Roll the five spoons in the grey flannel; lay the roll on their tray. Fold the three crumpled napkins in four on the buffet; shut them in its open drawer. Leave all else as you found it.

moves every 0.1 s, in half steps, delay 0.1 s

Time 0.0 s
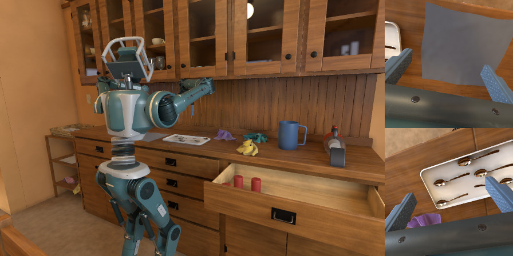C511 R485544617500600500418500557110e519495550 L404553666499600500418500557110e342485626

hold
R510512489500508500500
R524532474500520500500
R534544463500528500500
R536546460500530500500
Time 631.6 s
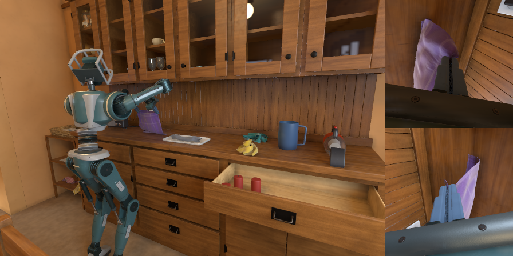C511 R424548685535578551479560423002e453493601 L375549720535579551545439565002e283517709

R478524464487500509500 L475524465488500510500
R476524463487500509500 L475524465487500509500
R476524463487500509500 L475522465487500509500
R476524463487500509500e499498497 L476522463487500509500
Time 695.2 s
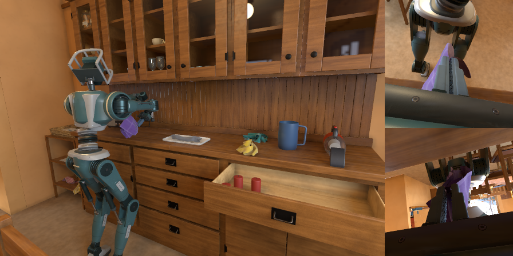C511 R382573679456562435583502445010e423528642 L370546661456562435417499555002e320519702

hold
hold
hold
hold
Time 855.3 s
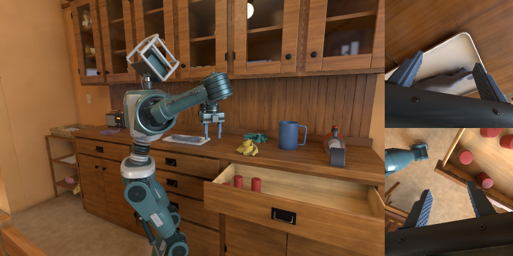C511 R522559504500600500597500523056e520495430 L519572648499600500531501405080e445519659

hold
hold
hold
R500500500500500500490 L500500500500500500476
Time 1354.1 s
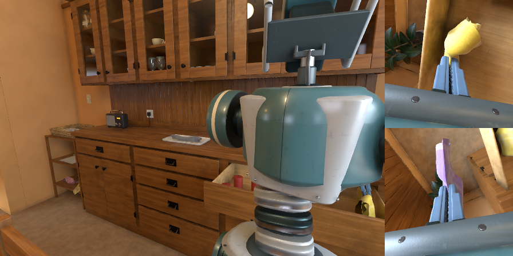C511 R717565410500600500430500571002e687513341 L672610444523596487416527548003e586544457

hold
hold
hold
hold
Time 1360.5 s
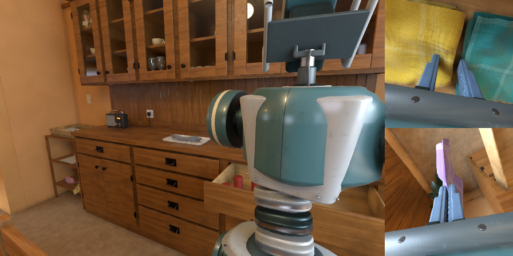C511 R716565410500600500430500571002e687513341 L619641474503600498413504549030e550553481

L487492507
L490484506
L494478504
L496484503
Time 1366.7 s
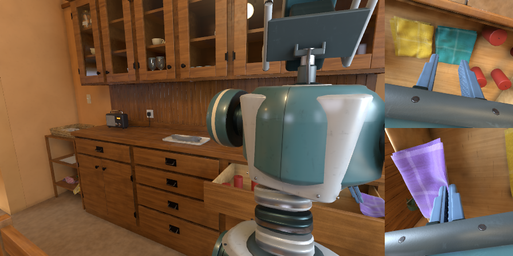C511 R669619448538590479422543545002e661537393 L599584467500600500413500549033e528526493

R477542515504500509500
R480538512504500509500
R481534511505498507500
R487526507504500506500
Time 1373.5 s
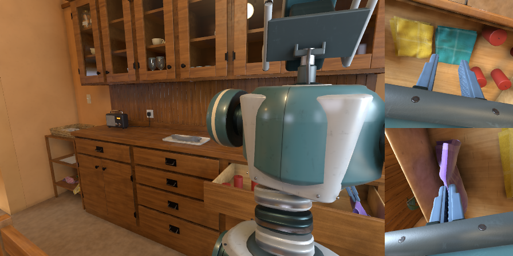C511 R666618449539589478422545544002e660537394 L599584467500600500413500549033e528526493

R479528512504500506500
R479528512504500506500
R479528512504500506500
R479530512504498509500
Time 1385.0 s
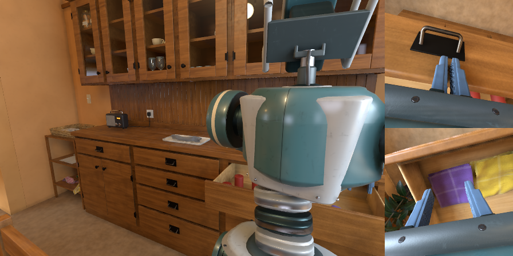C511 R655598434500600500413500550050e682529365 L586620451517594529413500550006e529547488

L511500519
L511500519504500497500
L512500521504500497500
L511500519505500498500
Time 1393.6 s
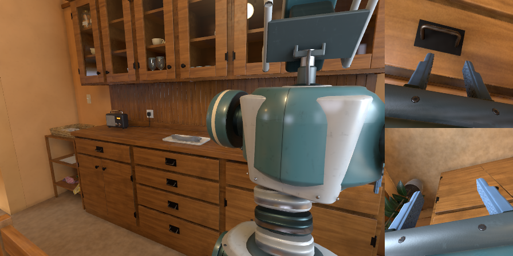C511 R655596433500600500413500550085e682528365 L617618506540558571413500549051e536546487

R499490497 L464470451480500512500e473468513
R497490496500500500525 L464468451480500512540e476466512
R497488496 L463466450479500512540e475468510
R498488495 L464466451479500512500e476468508
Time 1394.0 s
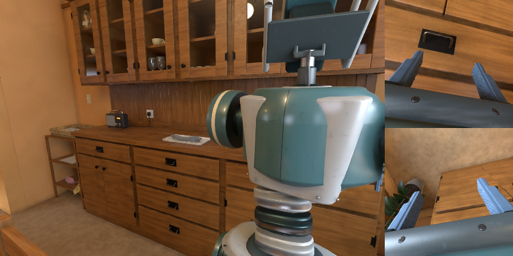C511 R654593432500600500413500550091e682527364 L609611495535571561413500550083e530540490

R498490495 L465464453479500512500
R498490495 L466462456479500512500
R497490496 L466462456479498512500
R497488496 L467460454478500513500
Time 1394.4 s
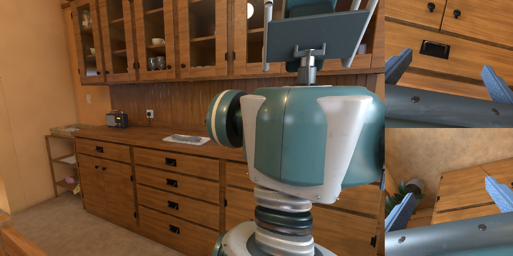C511 R654591431500600500413500550110e683525363 L601603485528582549413500550110e524533492

R498490495 L466460456480500512500
R498490495 L467462459481500511500
R497492496 L473468464484500510500e487474503
R497494496 L478476473487500509500
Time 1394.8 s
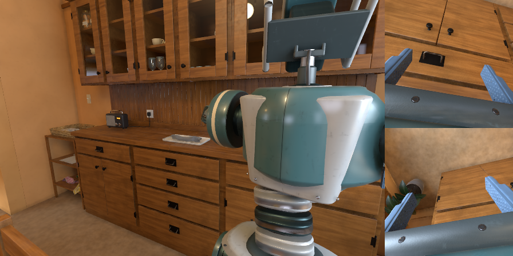C511 R653589430500600500413500550110e683524362 L594594476521591536413500550110e519528492

R499496497 L486484479490500506500
R500496500 L491488487494500504500
hold
L498498499
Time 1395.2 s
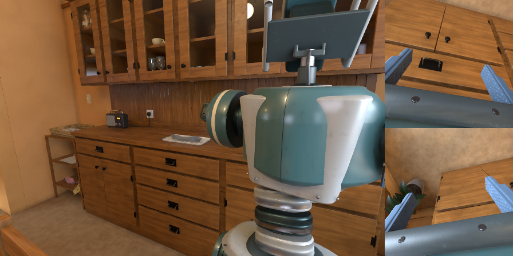C511 R653588430500600500413500550110e683524362 L591591472517594530413500550110e518525492

hold
hold
hold
hold
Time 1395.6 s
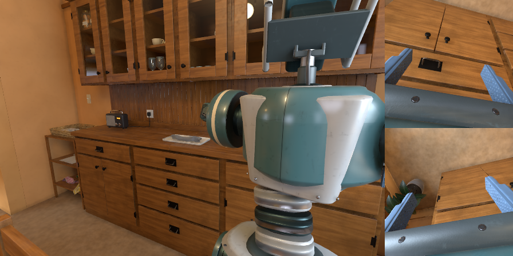C511 R653588430500600500413500550110e683524362 L591590472517594530413500550110e518525492

hold
hold
hold
hold
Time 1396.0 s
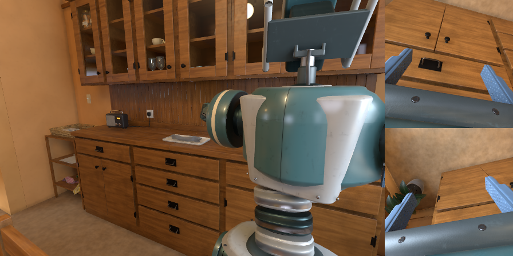C511 R653588430500600500413500550110e683524362 L591590472517594530413500550110e518525492

done
